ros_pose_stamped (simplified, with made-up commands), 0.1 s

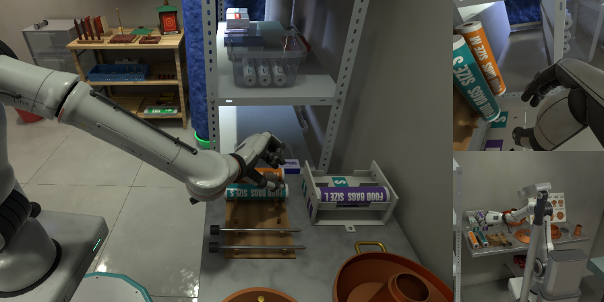R 686 276 123, 72 27 -64, -12 96 26, 53, tips 21 29 176, 34 103 178, 9 104 177, -14 57 93, -30 55 84. Base. Camera 640 -356 653, -12 80 -59, 99 14 -1
pose: {position: {x: 0.6857, y: 0.2760, z: 0.1225}, orientation: {x: -0.005, y: 0.907, z: 0.147, w: 0.395}}
gripper: {position: 0.0531}
thumb: {thumb_x: 0.0215, thumb_y: 0.0292, thumb_z: 0.1763}
index: {index_x: 0.0338, index_y: 0.1034, index_z: 0.1779}
middle: {middle_x: 0.0089, middle_y: 0.1039, middle_z: 0.1774}
ring: {ring_x: -0.0139, ring_y: 0.0569, ring_z: 0.0934}
little: {little_x: -0.0304, little_y: 0.0552, little_z: 0.0840}
base: {forward: 0.0000, left: 0.0000, turn_left: 0.000}

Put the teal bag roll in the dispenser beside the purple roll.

pose: {position: {x: 0.6510, y: 0.2787, z: 0.0945}, orientation: {x: 0.003, y: 0.907, z: 0.161, w: 0.389}}
gripper: {position: 0.0534}
thumb: {thumb_x: 0.0218, thumb_y: 0.0294, thumb_z: 0.1764}
index: {index_x: 0.0338, index_y: 0.1029, index_z: 0.1778}
middle: {middle_x: 0.0089, middle_y: 0.1031, middle_z: 0.1774}
ring: {ring_x: -0.0139, ring_y: 0.0571, ring_z: 0.0938}
little: {little_x: -0.0301, little_y: 0.0552, little_z: 0.0842}
base: {forward: -0.0002, left: -0.0002, turn_left: 0.000}
